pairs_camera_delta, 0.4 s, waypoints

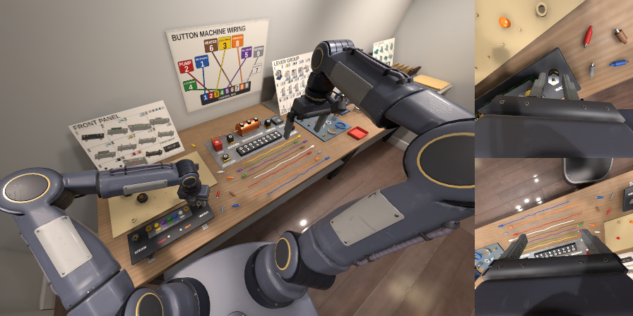R 222 -90 541, 0 66 75, -95 23 -20, 110. L -165 194 678, 0 66 76, 100 6 -5, 33. Base. Camera 705, 0 -66 -76

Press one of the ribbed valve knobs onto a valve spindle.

R: position x=+0 y=+0 z=+0 rotation rx=+0.1 ry=+0.0 rz=+0.0 | L: position x=+0 y=-8 z=-11 rotation rx=+0.0 ry=+0.3 rz=+0.3 | base forward=+0 left=+0 turn_left=+0.0
